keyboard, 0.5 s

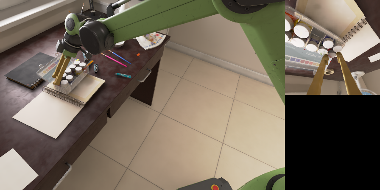R -317 553 571, -47 86 -20, 40 1 -92, 29. Camera 630, 7 74 67, 100 -9 0

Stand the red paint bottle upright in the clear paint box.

> f1 w1 z15
